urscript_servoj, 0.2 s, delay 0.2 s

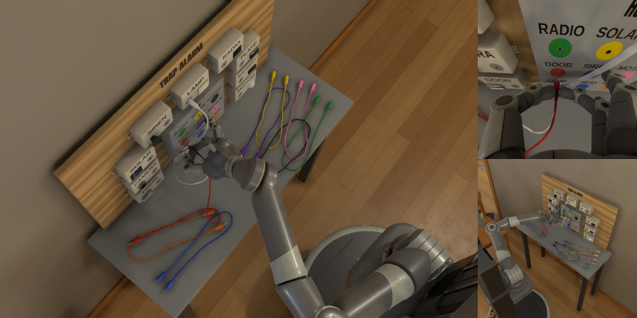R joints -85 71 -102 111 89 59 27, 717 232 158, 81 9 -57, 11 -99 0, 5, tips 0 -16 159, 30 90 178, 0 12 162, -30 91 178. Torso joints 498. Base. Camera 237 573 1490, 26 -29 -92, -70 -71 3
servoj([-1.4871, 1.2401, -1.7732, 1.9308, 1.5594, 1.0264, 0.4730])
rq_move(247)
set_thumb([0.000, -0.016, 0.159])
set_index([0.030, 0.090, 0.178])
set_middle([0.000, 0.012, 0.162])
set_ring([-0.030, 0.091, 0.178])
set_torso([0.498])
set_base([0.000, 0.000, 0.0000])

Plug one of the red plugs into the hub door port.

rq_move(255)
set_thumb([0.000, -0.005, 0.153])
set_index([0.030, 0.111, 0.167])
set_middle([0.000, -0.006, 0.151])
set_ring([-0.030, 0.111, 0.167])
